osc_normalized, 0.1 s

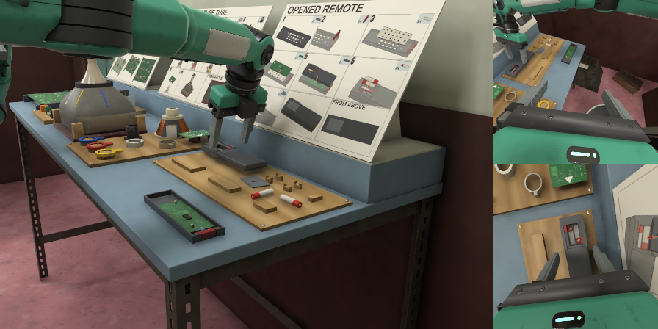R 765 -24 55, -6 35 -93, 99 15 -1, 66. L 412 83 243, 29 -76 -58, -94 -33 -4, 110. Camera 398 -886 292, 41 86 -30, 90 -43 0

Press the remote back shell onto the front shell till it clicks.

[0.000, 0.000, 0.000, 0.000, 0.000, 0.000, -0.21, 0.000, 0.000, 0.000, 0.000, 0.000, 0.000, -1.00]
